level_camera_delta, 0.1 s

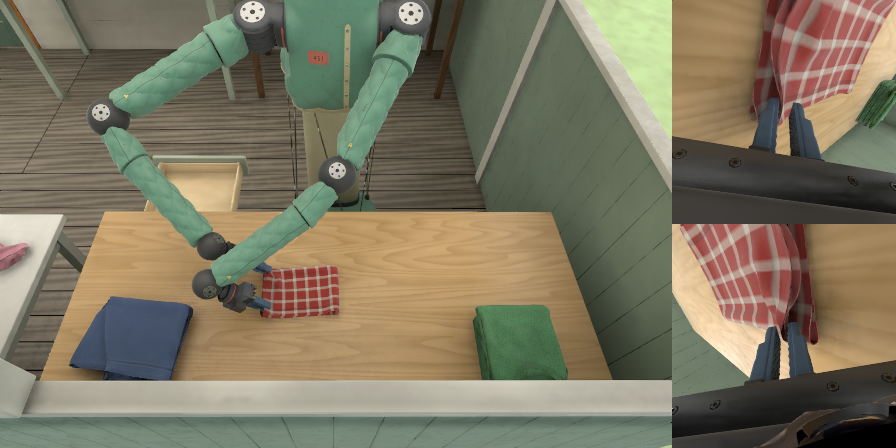R -228 1259 697, 72 70 -1, -69 72 -3, 10. L -221 1266 567, 71 70 -1, 70 -71 3, 14. Base. Camera 2116, 0 82 57, 100 -1 0

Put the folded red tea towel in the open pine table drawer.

R499500500500500500503 L500499501500500500500
